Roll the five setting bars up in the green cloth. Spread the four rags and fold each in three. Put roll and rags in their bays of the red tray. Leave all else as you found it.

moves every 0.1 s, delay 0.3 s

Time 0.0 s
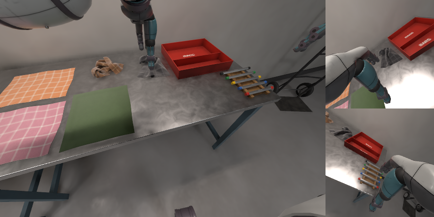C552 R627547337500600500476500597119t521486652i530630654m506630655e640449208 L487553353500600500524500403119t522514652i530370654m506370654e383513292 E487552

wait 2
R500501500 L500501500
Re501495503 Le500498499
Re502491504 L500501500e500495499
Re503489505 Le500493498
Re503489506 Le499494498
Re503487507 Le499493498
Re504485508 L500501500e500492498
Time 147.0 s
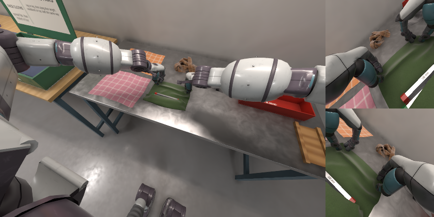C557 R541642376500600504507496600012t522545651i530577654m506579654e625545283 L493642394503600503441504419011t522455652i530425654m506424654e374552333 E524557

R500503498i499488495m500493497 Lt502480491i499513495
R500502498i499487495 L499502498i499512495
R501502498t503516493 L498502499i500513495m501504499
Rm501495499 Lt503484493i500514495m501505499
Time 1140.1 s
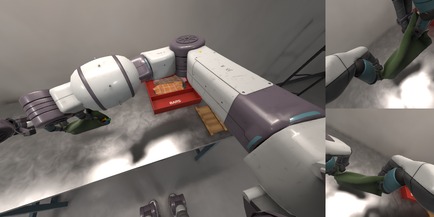C554 R415619322500600501486499599000t522553651i530570654m506566652e522558346 L374635314504600500506500400000t515446651i532437654m504430655e335544186 E486554

R511498506e511495504 L511500505
R512498506 L512499505500499500500
R514499507 L514499506
R516499508500499500500 L516499508
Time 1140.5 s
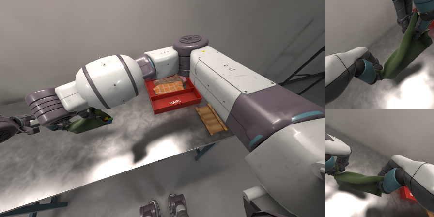C554 R418619324500600501486499599000t522553651i530570654m506566652e525558347 L377635316504600500506500400000t515446651i532437654m504430655e335545188 E486554

R518499509 L518500508e499504516
R519498510 L518499509
R520498511 L520498510
R521499510 L520500509500499500500
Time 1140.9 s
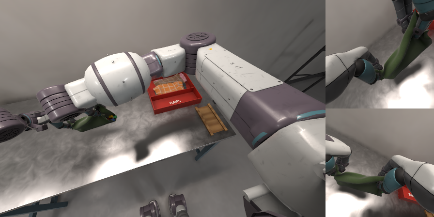C554 R422619326500600501486499599000t522553651i530570654m506566652e532557349 L382634318504600500507500400000t515446651i532437654m504430655e334548192 E486554

R522498511500499500500e525494504 L522499510
R523498512e526492504 L523499511500499501500
R524498512e527494503 L524499511
R525498513e529496501 L525499512
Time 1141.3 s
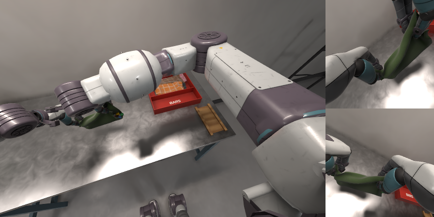C554 R431619331499600501485499599000t522553651i530570654m506566652e541557350 L391635323504600500508500400000t515446651i532437654m504430655e334550200 E486554

R526497514 L525499513
R526498514500499500500 L526499513500499500500
R527499514 L527500513e504510529
R528499515 L528499513e505509530
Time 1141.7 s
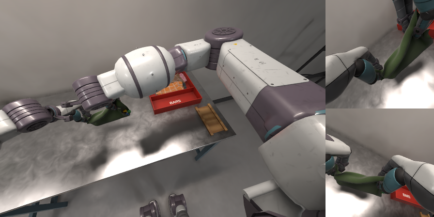C554 R441618336499600501484498599000t522553651i530570654m506566652e553554351 L401634327503600500509500400000t515446651i532437654m504430655e334555209 E486555

R529498515 L529498514
R529498514500499500500e534493496 L529499513500499500500
R529498515e535492495 L529499514
R529498515500499500500e535493494 L530499514
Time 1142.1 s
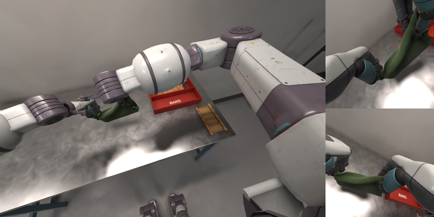C554 R451618342499600502483498599000t522553651i530570654m506566652e567553351 L410634332504600500510500400000t515446651i532437654m504430655e336559221 E486554

R530499516e536495492 L530499514
R531498516e536496490 L530500514500499500500
R531497516500499500500e536495489 L530498515
R531499515e535495488 L531499515500499501500
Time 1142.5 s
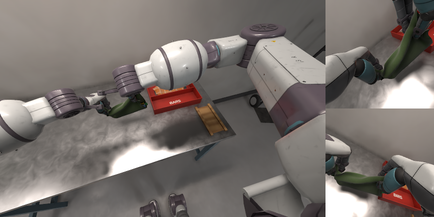C554 R464618349499600502482498598000t522553651i530570654m506566652e582550349 L424633339504600500511500401000t515446651i532437654m504430655e340565234 E486554

R530499515e534495487 L531499515
R530497516500499500500e534494486 L531498515
R531498516e533495485 L530500514500499500500
R530499515e532497485 L530500513
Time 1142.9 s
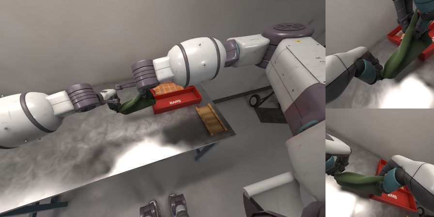C554 R477618355500600501481499598000t522553651i530570654m506566652e597549344 L437633345504600500512499401000t515446651i532437654m504430655e345570249 E486554

R529497516500499500500e531495484 L530497515501499500500
R530499515e530496483 L530499514
R530498515e529496482 L529499514
R529498515e528497482 L528499514
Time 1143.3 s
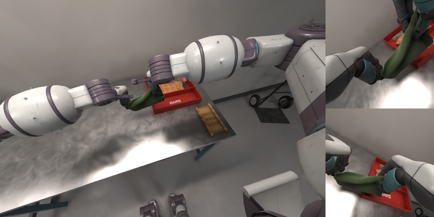C554 R489617362499600501480499598000t522553651i530570654m506566652e611547338 L449633351503600500513499401000t515446651i532437654m504430655e353574262 E486554

R528498515500499500500e525496483 L528499513500499500500
R528499514e524497483 L528500513
R527498514e523497483 L527499513
R526498514e521496483 L526498513501499500500
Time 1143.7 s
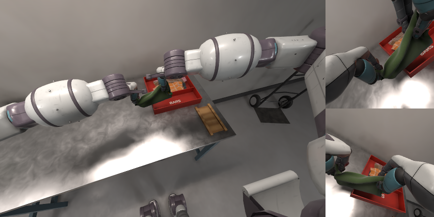C554 R500617368500600501479499598000t522553651i530570654m506566652e622546331 L460633357503600500514500401000t515446651i532437654m504430655e362577274 E486554

R525498513500499500500 L525499511
R524498512 L525499511
R524499512 L524500511e521502519
R523498512 L523499511e520500519
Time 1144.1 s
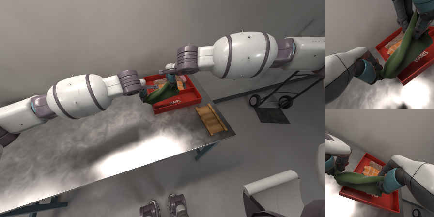C554 R513617375500600501479499598000t522553651i530570654m506566652e632544324 L473633363504600500515500401000t515446651i532437654m504430655e371579284 E486555

R522498511 L521499511500499500500e520500516
R520498510500499500500 L520499509e520502514
R519498510 L519498509e518501513
R518499509 L518500508
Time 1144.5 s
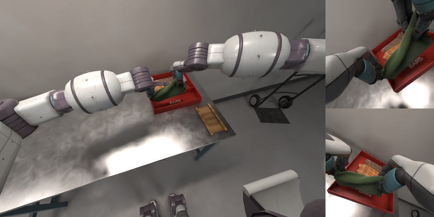C554 R523617380500600501478499597000t522553651i530570654m506566652e639544318 L483632368504600501515500401000t515446651i532437654m504430655e380580292 E486554

R517498508 L516499508
R516498508 L515499507501499500500
R514499507501499500500 L514500506
R512499506 L513500505
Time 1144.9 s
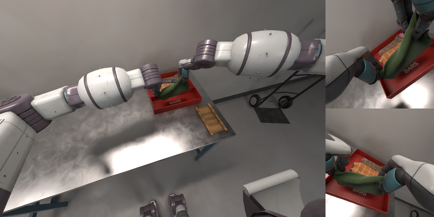C554 R530617384500600501477499597000t522553651i530570654m506566652e644543314 L491632372504600500516499401000t515446651i532437654m504430655e388581297 E486554

R510498506 L510498505
R508498505e504494496 L508499504
R507498503e502496497 L507499503
R506498502 L505499502
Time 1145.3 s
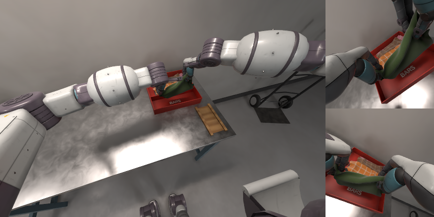C554 R537617388500600502476498597000t522553651i530570654m506566652e647543310 L498632375504600501517500401000t515446651i532437654m504430655e394582301 E486554

R504499501 L502500502
L501500501
hold
hold
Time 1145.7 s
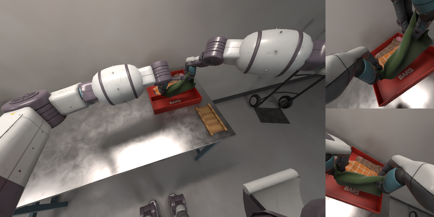C554 R540616389499600502476498597000t522553651i530570654m506566652e648542308 L500632377504600501517500401000t515446651i532437654m504430655e397582302 E486554

hold
hold
L500500499
R499498500 L500501499
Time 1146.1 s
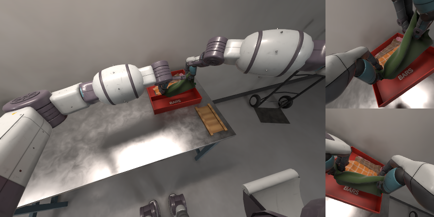C554 R540617390499600502476498597000t522553651i530570654m506566652e648542308 L501632377504600501517500401000t515446651i532437654m504430655e397582303 E486554

L499502499
R498498499 L499502500500500499500
L499503500e497500499
R498498499 L499503500501500498500e497500498
R498498499 L500503499501500498500
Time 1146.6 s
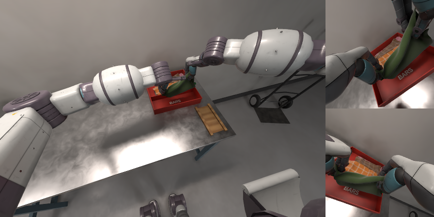C554 R540616390499600502476498597000t522553651i530570654m506566652e648542308 L501633377504600501517500401000t515446651i532437654m504430655e397582302 E486554

R498497499 L500504499501500497500
R498498499 L499505499501500497500
R497498499 L499505500501500497500
R496497499 L499505499501500497500
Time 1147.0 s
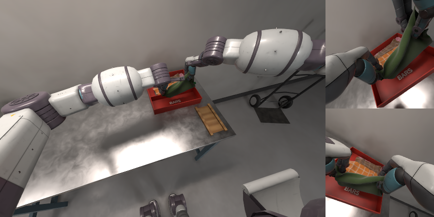C554 R539616389499600502476498597000t522553651i530570654m506566652e648542309 L501634377507600502517501401000t515446651i532437654m504430655e396583302 E486554

R496498498 L499506499501500497500
R496498498 L499506499501500497500
R496498498 L499506500501500496500
R496497499 L499506499501500496500
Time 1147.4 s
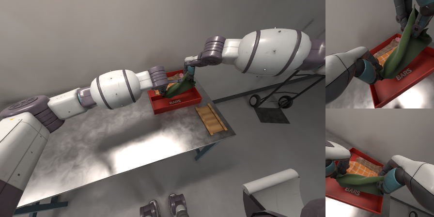C554 R538616389500600502476498597000t522553651i530570654m506566652e647542309 L501637377511599503517501402000t515446651i532437654m504430655e394585299 E486554

R495497498 L499506499501500496500
R494498498 L499506499501500496500
R495498498 L499507500502500496500
R495498498 L499507500502500496500
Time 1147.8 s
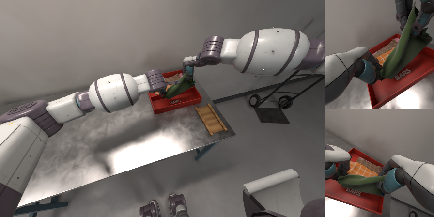C554 R536615388500600502476498597000t522553651i530570654m506566652e646542310 L501639377516599504517501401000t515446651i532437654m504430655e392588297 E486554

R495498498 L500507499501500496500
R495498498 L499506499501499496500e495504495
R495498498 L499507500501499496500
R494498498 L499507500501500497500
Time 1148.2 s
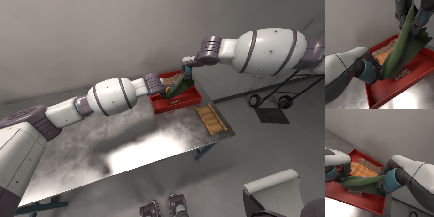C554 R534615388500600502476498597000t522553651i530570654m506566652e645543312 L501642377521597506517502402000t515446651i532437654m504430655e390591294 E486554

R494498499 L500506500502500497500
R495499499 L499506499502500496500
R495499498e497497503 L499506499501500496500
R495498498 L499505500501500497500
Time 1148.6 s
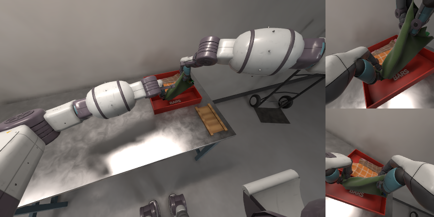C554 R532615387500600502476498597000t522553651i530570654m506566652e644543313 L501644377526596508518503402000t515446651i532437654m504430655e389593291 E486554

R495498499 L500505499501500497500
R496501498 L499507498501500497500
R496500498t504525489 L500505500
R496498498 L500504500501500498500
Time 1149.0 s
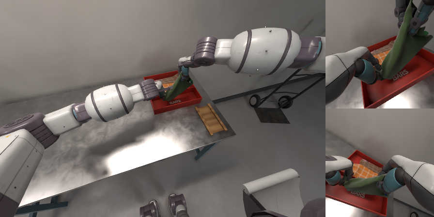C554 R530615386500600502476498597000t522553651i530570654m506566652e643542315 L501647377531595509518504402000t515446651i532437654m504430655e387596289 E486554

R496498499 L500504499501500498500
R497499499 L499503499501500498500
R497499499i499478491 L499502500
R498499499m501493497 L500502500500500499500
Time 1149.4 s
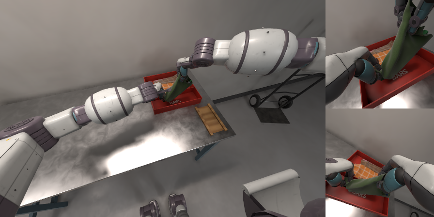C554 R528616386500600502476498597000t522553651i530570655m506566652e641543316 L500649377534594510518504402000t515446651i532437654m504430655e387598286 E486554

R498499499
hold
Rt504526488
hold
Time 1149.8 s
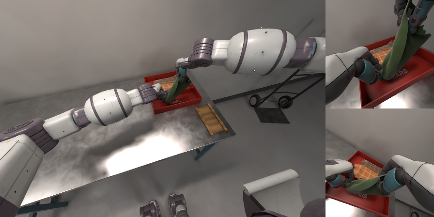C554 R527616385500600502476498597000t521553651i528570655m506566652e641543316 L500650377536593510518504402000t515446651i532437654m504430655e386599285 E486554

hold
hold
hold
hold
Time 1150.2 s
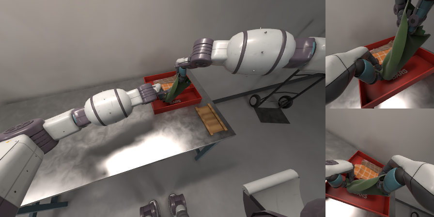C554 R527616385500600502476498597000t521553651i528570655m506566653e641543317 L501650377536593510518504402000t515446651i532437654m504430655e386599285 E486554

hold
hold
hold
R499497499 L500500500500500499500
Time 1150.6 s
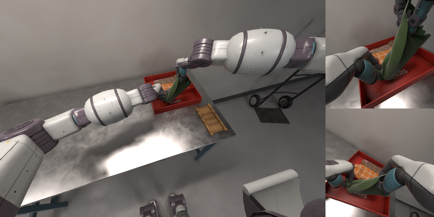C554 R527616385500600502476498597000t521553651i528570655m506566653e641543317 L500650377536593511518504402000t515446651i532437654m504430655e386599285 E486554

R497496499
R496496499 L499501499501500498500
R495496498
R495495498 L499501499501500498500
R495494498 L500499500501500497500
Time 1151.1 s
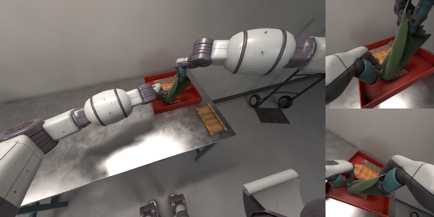C554 R526616385500600502476498597000t521553651i528570655m506566653e640543317 L501650377536593510518504402000t515446651i532437654m504430655e386599285 E486554

R494495498 L500501500501500497500
R493495498 L500501500501500497500
R493494498 L499501499501500497500
R493494498 L499500499501500497500
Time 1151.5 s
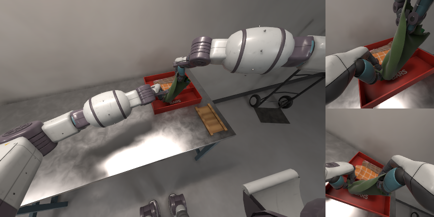C554 R524614385500600502476498597000t521553651i528570655m506566653e639543318 L500650377539591512518505402000t515446651i532437654m504430655e385601283 E486554

R493495497 L499500499501500497500
R493495497 L500501500501500497500
R493495498e495495505 L500501500501500497500e497501497
R493495498 L499501500501499497500
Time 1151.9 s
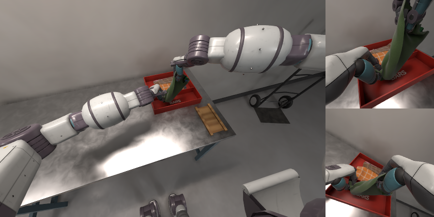C554 R521613384500600502476498597000t521553651i528570655m506566653e638542320 L500651377543589513518505402000t515446651i532437654m504430655e384602281 E486555

R493495498 L499500500501499497500
R494496498 L500501499501500497500
R495496498
R495497498 L500500500501500498500
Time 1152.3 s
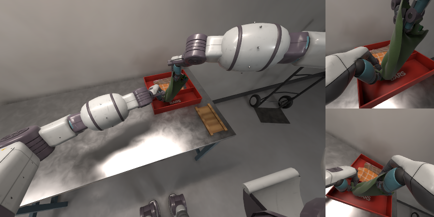C554 R519611383500600502476498597000t521553651i528570655m506566653e636541321 L500651377547587514519506402000t515446651i532437654m504430655e383603279 E486554

R496497498 L500500500
R497497499
R498497499 L500500499500500499500
hold
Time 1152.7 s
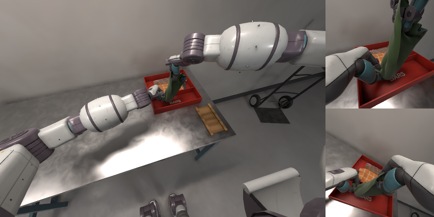C554 R516610382500600502476498597000t521553651i528570655m506566653e634541323 L500651377550585515519506402000t515446651i532437654m504430655e382604277 E486554

hold
hold
hold
hold
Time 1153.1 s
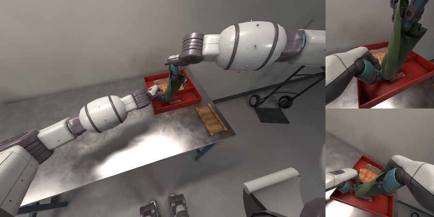C554 R515610382500600502476498597000t521553651i528570655m506566653e634541323 L500651377551585515519506402000t515446651i532437654m504430655e382604277 E486554

hold
hold
hold
hold
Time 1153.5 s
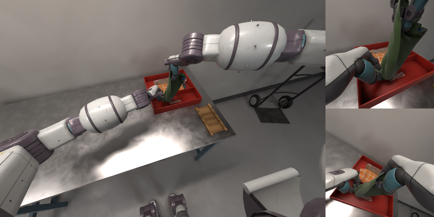C554 R515610382500600502476498597000t521553651i528570655m506566653e634541323 L500651377551585515519506402000t515446651i532437654m504430655e382604277 E486554

hold
hold
R499498500
hold
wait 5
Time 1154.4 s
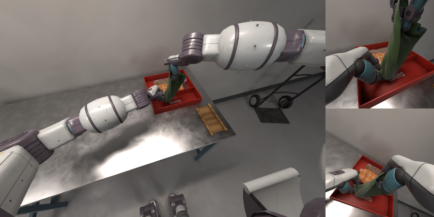C554 R515610382500600502476498597000t521553651i528570655m506566653e633541323 L500651377551585515519506402000t515446651i532437654m504430655e382604277 E486554

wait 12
L500500500
R500500500
R499501499 L499501500
R499502499
R498503500 L498501499
R498504500 L498501499
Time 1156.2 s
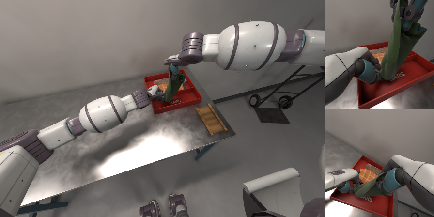C554 R515610382500600502476498597000t521553651i528570655m506566653e633541323 L500651377551585515519506402000t515446651i532437654m504430655e382604277 E486554

R498504500 L498502499
R498505499 L498502499
R498505499 L498502499
R498506499 L498502499
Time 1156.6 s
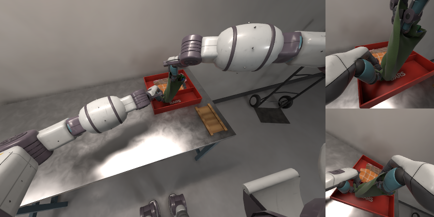C554 R515612382500600502476498597000t521553651i528570655m506566653e633542324 L499652377551585515519506402000t515446651i532437654m504430655e381605276 E486554

R498506500 L497501499
R498506499 L497502499
R497505499 L497501499t510473488
R497505499 L498501499t510472487
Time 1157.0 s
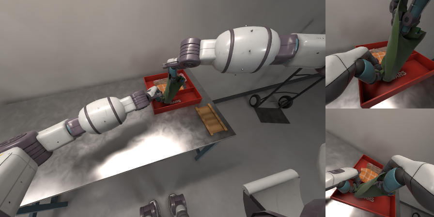C554 R514614382500600502476498597000t521553651i528570655m506566653e632543324 L499653376551585515519506402000t514446651i532437654m504430655e381605275 E486554

R498505500 L498501499
R498504500e498499502
R498504500e498498502 L499501500
L499500500
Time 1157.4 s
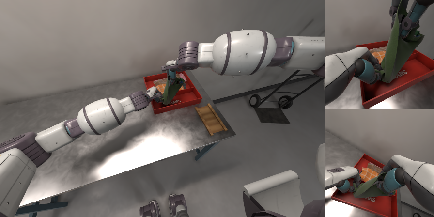C554 R513617381500600502476498597000t521553651i528570655m506566653e631545325 L497654376551585515519506402000t514446651i532437654m504430655e380605274 E486554

R499501499 L499500499
hold
hold
R500499500
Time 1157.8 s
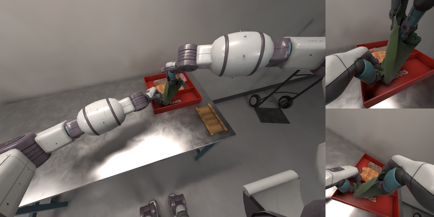C554 R512619381500600502476498597000t521553651i528570655m506566653e630545326 L497654376551585515519506402000t514446651i532437654m504430655e380605274 E486554

hold
hold
hold
hold
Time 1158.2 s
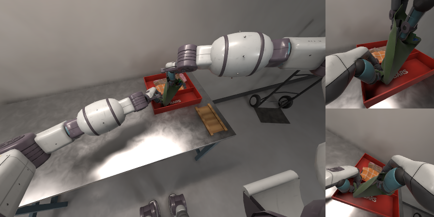C554 R512619381500600502476498597000t521553651i528570655m506566653e630545326 L497654376551585515519506402000t514446651i532437654m504430655e380605274 E486554

R501499500
R502499500
R503499501
R504500501 L500499500500501501500
R505500501500501500500
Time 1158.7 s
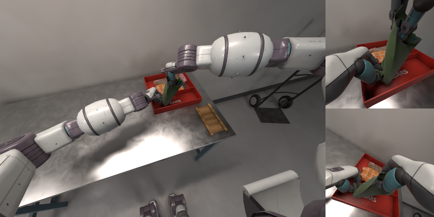C554 R512620381500600502476498597000t521553651i528570655m506566653e630545326 L497654376551585515519506402000t514446651i532437654m504430655e380605274 E486554

R506500501 L499500500500501502500
R506500502
R507501502 L500499500500500502500
R508501502500501500500 L500499500499500502500
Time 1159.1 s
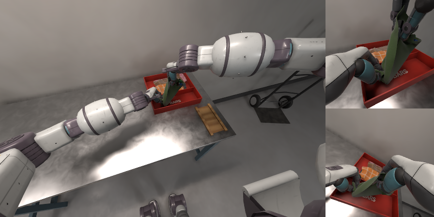C554 R514620382500600502476498597000t521553651i528570655m506566653e631545325 L497654376550585515518506402000t514446651i532437654m504430655e380605274 E486554

R508501502 L500499500499501502500e500493506
R508502502500501501500 L500500500499501502500e499492505
R508503501 L499500499499501502500
R508503501500501500500 L500499499499501503500
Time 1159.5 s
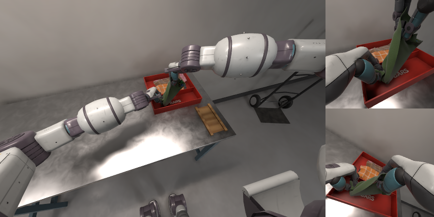C554 R517621383500600502477498597000t521553651i528570655m506566653e633545323 L496654376548587514518506402000t514446651i532437654m504430655e380604275 E486554

R509502502 L500499500499501503500
R508503502 L500499500499500503500
R508504502 L500500500499500503500
R507504502 L500499500499500503500
